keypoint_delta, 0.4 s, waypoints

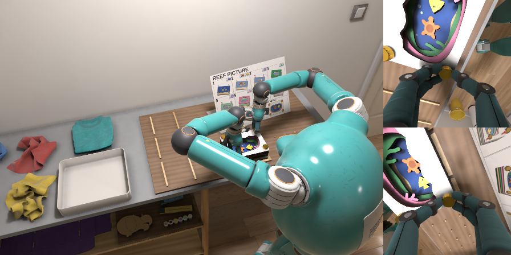R 271 1075 1057, 1 100 -2, 13 2 99, 15, tips 0 -15 145, 12 16 146, -12 16 146. L 143 1075 907, 0 100 0, 52 0 -86, 14, tips 0 15 145, 12 -17 147, -12 -16 146. Base. Camera 1174, -3 71 71, 100 4 0

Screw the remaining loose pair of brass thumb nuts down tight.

R500496500499500494500500507t500496500i500504500m500504500 L500498501506500494497500505t500504500i500496500m500496501 B500500500
